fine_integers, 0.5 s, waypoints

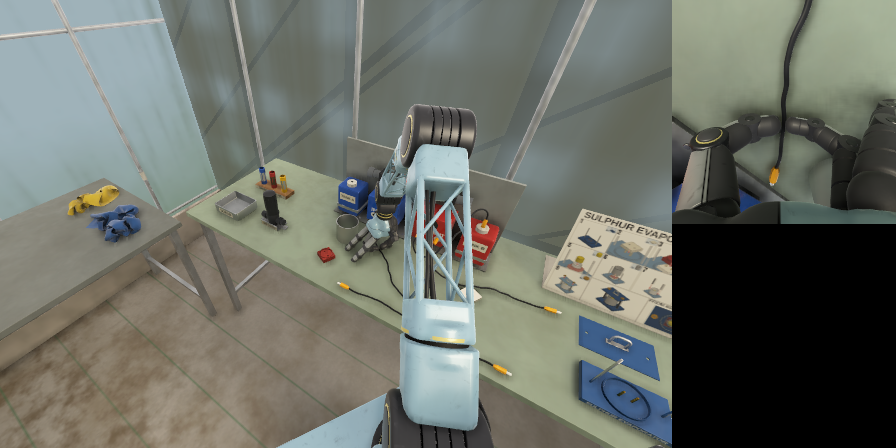R 709 -316 853, 0 2 -100, 8 100 2, 4, tips 0 -16 157, 30 121 161, 0 12 160, -30 124 157. Base. Head -23 41. Camera 17 170 1704, 70 -30 -65, -39 -92 0
70936,-31615,85303,1192,31357,303,450,0,-1620,15726,3034,12066,16060,0,1159,15975,-3034,12432,15724,0,0,0,-4030,7134

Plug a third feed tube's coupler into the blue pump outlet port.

70890,-31481,85081,1190,31376,358,0,0,-1167,15738,3034,12527,15622,0,384,16002,-3034,12441,15714,-7,0,2,-4026,7135
